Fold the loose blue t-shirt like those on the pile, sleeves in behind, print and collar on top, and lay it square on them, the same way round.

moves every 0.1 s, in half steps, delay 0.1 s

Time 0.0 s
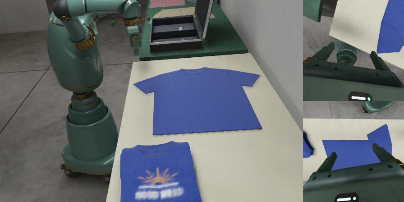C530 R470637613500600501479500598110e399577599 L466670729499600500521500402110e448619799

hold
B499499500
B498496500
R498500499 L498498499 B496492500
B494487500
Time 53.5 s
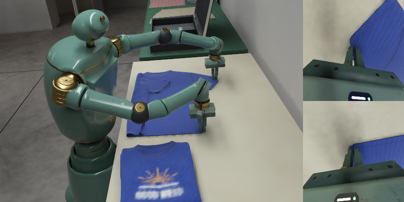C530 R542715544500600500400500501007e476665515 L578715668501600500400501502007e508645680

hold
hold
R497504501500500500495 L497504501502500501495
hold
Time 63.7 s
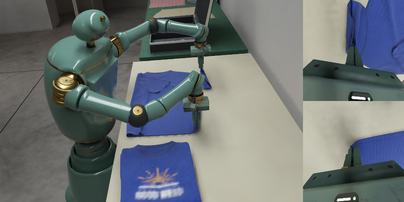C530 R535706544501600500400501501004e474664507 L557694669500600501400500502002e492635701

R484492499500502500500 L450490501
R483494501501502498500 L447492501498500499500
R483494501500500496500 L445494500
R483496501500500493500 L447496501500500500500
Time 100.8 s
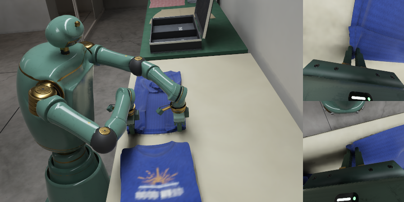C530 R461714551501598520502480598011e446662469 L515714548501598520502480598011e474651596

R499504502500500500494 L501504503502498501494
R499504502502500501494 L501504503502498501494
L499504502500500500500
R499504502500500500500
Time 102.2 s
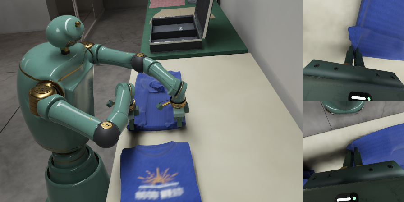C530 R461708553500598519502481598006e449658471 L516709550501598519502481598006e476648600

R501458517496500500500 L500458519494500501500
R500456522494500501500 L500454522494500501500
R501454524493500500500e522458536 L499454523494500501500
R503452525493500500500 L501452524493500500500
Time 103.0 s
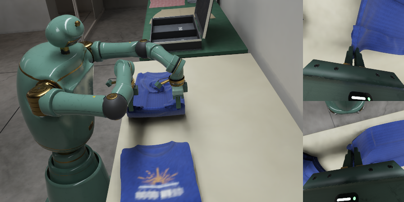C530 R462689564500600509502491600006e457638485 L516690561501600509502491600007e482638618

R502464534494498501500 L502464534494500501500
R501468536494500498500 L501466536493500500500
R501472536494500498500e507472548 L501470536493500500500
R502474534496500500500e505478544 L502474534494500501500e499482538
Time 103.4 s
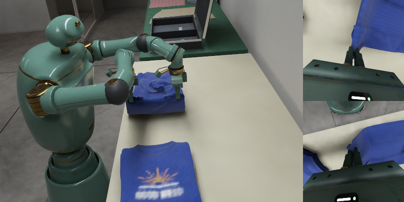C530 R462683570500600505502495600006e460629495 L517683567501600505502495600007e483634629

R501478532496500500500e503480540 L501478532496500502500
R500480529496500500500 L500480529496500500500
R501484524496500500500 L500484526496500500500
R500490519 L500488522
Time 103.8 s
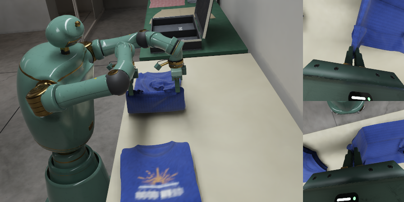C530 R462677578500600501502499600006e460625505 L517678575501600501502499600007e482631637

R498494511 L500492512
hold
hold
R500500500
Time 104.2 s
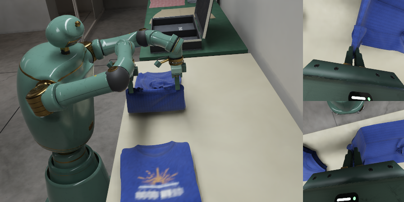C530 R462676580500600500502500600006e460623508 L517676577500600500502500600007e482631640

hold
hold
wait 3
R498494506 L498494506
R499488516 L499488516
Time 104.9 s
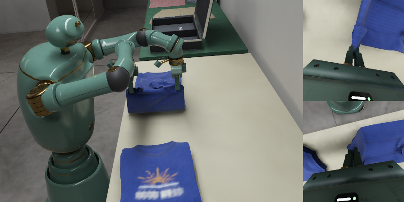C530 R463676580500600501502499600006e460623508 L517676577500600500502500600007e482631640

R499482523 L499482523
R500478526 L500478526
R500478529 L499478528
R500478529 L499478528
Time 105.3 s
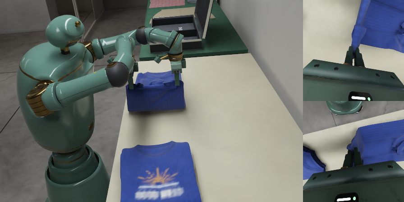C530 R463672585500600500502500600006e460620512 L518672582500600500502500600007e481629644

R499480523 L501482524
R498484518 L501484517
R499492509 L499490509
hold
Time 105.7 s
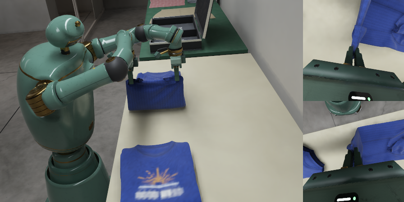C530 R463669590500600500502500600006e459617517 L518669587500600500502500600007e480627647

hold
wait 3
B499504500
B498512500
B498520500
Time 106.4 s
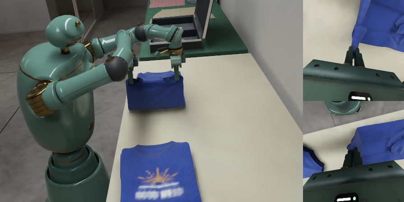C530 R463669590500600501502499600006e458617518 L518669587500600501502499600007e480627648

B497528500
R501500503 B495535500
B494541500
B494547500
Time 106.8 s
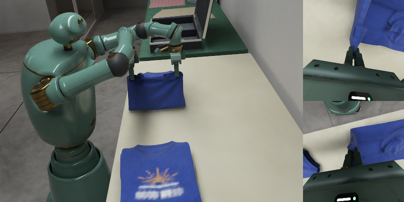C530 R464669602500600501502499600006e459617530 L518669599500600501502499600007e481627660

B494551500
B493552500
B493554500
B493554500
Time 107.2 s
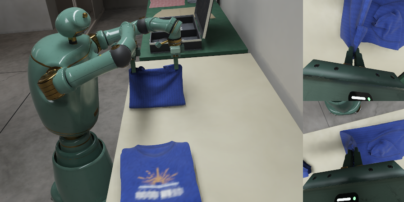C530 R465669624500600501501499600006e460617552 L519669621500600500502500600007e482627682

B493552500
B493549500
B494545500
B495540500
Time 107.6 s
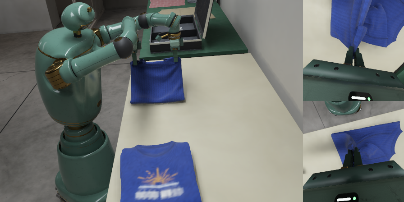C530 R465669647500600500501500600006e461617575 L520669644500600500502500600007e482627705

B496534500
B497526500
B498517500
R498498496 B498509500
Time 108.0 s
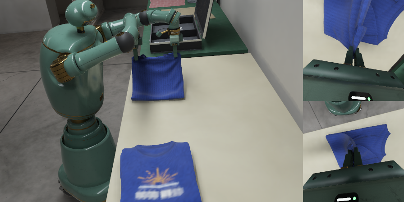C530 R466669663500600500502500600006e462617590 L521669659500600500502500600007e483627720

hold
hold
hold
hold
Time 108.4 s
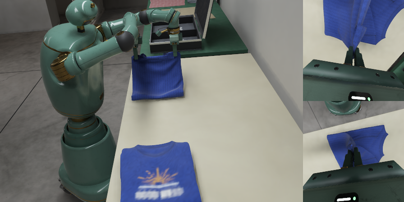C530 R466669664500600500502500600006e461617592 L521669661500600500502500600007e483627722

hold
hold
hold
hold
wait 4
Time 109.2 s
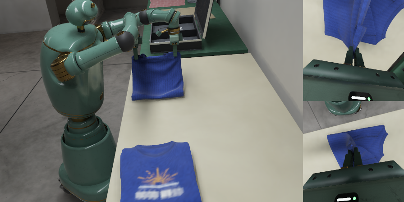C530 R466669664500600501502499600006e461617592 L521669661500600500502500600007e483627722

R499498497 L498498496 B500501501
R497498493 L498498492 B500502502
R496500488500502500500 L497500486500502500500 B500504503
R495500482 L495500478 B501506505
R496498476500502500500 L495498471500502500500 B501507507
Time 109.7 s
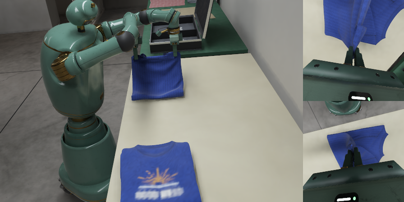C530 R466669664500600501502499600006e462617592 L521669661500600501502499600007e483626722

R497498472500504500500 L497498465500504500500 B501509508
R495498468500504500500 L493498460498506499500 B501510510
R492500464500504500500 L493498455498504499500 B501512511
R493500460499506502500 L492500450500504500500 B502513512
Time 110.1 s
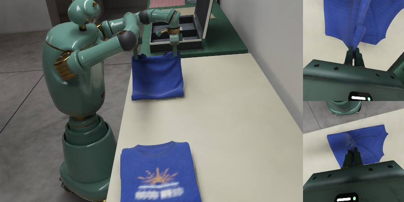C530 R466669664500600501501499600006e464616591 L521669661500600500502500600007e484626722

R493498455499506502500 L492500445500506500500 B502514513
R493498452500506500500e497504453 L493500441500506500500 B501515515
R491500451498506499500 L490498441498506499500 B501515515
R489498450497506501500 L489496440498506499500 B502516515
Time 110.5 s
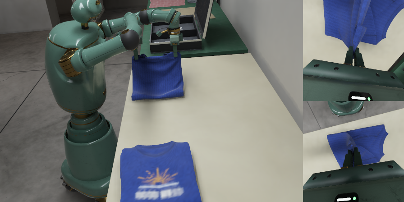C530 R466669664500600501502499600006e468616591 L521669661500600501502499600007e483626722

R490498449499506502500 L491498437500506500500 B502516515
R492500450500506500500 L492500438500506500500 B502516515
R492500450500506500500 L491498437499506497500 B502516515
R493498452499506502500 L490498441499506497500 B502516515
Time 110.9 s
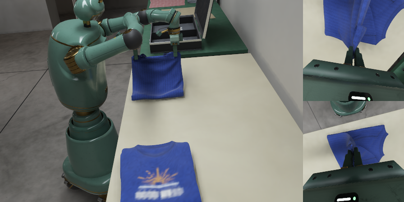C530 R466669664500600501502499600006e471615591 L521669661500600501502499600007e482626721

R492498454e488502459 L491498444498506499500 B501515514
R492498457498504499500e490506460 L491498447 B501514513
R493498460500506500500e488502464 L492498450500504500500 B502513512
R494498465e487498465 L493500455500504500500 B502511511
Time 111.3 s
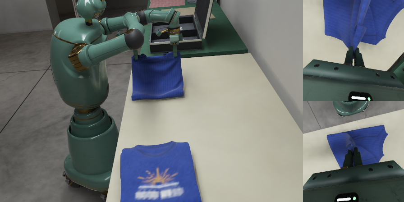C530 R466669664500600501501499600006e473616592 L521669661500600500502500600007e479626719

R496500469499504502500e488498471 L494500461500504500500 B501510510
R494500472e489498476 L495498468 B501508508
R494498480498502499500e493502481 L495496475499504497500 B500507506
R496500483e495502485 L497500479 B500505505
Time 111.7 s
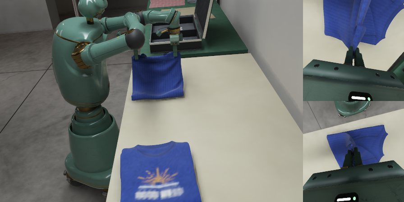C530 R466669664500600501501499600006e473615592 L521669661500600501501499600007e476626716

R497500491500502500500 L498500489 B501503503
L499498494
L499498497
hold
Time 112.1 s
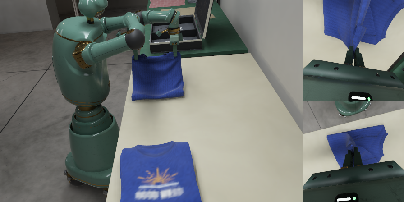C530 R466669664500600501502499600006e474616592 L521669661501600500502500600007e475627716

hold
hold
hold
hold
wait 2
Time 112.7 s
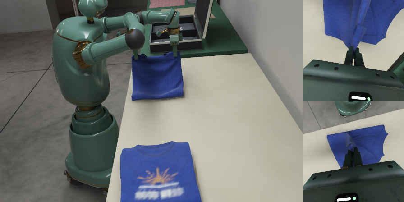C530 R466669664500600501502499600006e474616592 L521669661501600500502500600007e475627716

hold
R498504506497500501500 L498504506497500501500
R499510513496500500500 L499510513496500500500
R500514522494500498500 L500514522493500500500
R499518523493500500500 L499516523490500501500
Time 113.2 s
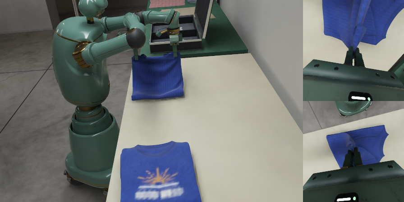C530 R466670666500600498502502600006e474615595 L521671663501600498502502600007e476627719

R498520525493500500500 L500520526490500501500
R500524526493500500500 L499522528490500501500
R500526529491500499500 L499526531490500501500
R500528533488500500500 L500528533487500501500
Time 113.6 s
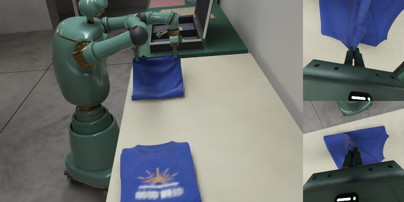C530 R466675671500600493502507600006e477616603 L521675668501600492502508600006e479631731

R500530533488500500490 L500532533486500500500
R500534533490500501500 L499534535486500500500
R500536533488500500500e510522561 L500536533487500501500
R500536533488500500500 L500536533486500503500
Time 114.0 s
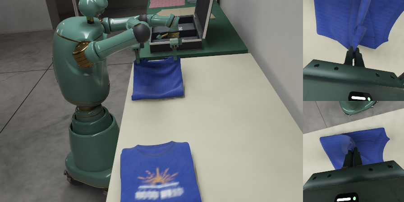C530 R466682678499599485502515599006e480617616 L521682675500598482502518598006e480639744

R498536532488498500500 L500538533484500502500
R498538532488500500500 L500538533484500499500
R499538531487500499500 L499536531484500499500
R500536529488500500500 L500536529484500502500
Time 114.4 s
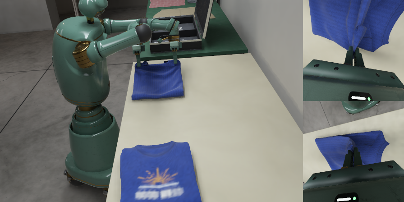C530 R467691686499597474502526597005e481621630 L521691683500595470502530595006e479648756

R500536526488500500500 L500538529484500502500
R501534524488500500500 L500536526486500500500
R500532522489500498500 L498534522487500499500
R500530519491498499500 L500532519488500500500
